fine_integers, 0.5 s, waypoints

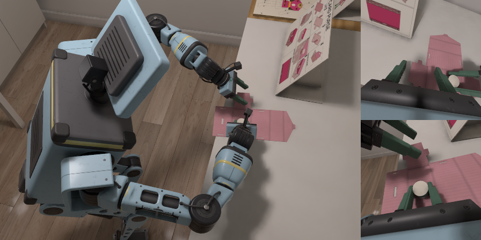R 622 3 802, 25 72 -65, 94 -33 0, 35. L 663 107 846, 66 -23 -71, -33 -95 0, 72. Base. Camera 322 -755 2050, 4 56 -83, 98 -19 -8
62208,254,80182,-20244,-14415,-9359,3463,66325,10696,84623,27605,-4632,11295,7224,0,0,0

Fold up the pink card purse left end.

62177,309,79208,-20319,-14486,-9199,19,65716,8690,84544,27505,-4616,11480,7224,7,-10,2
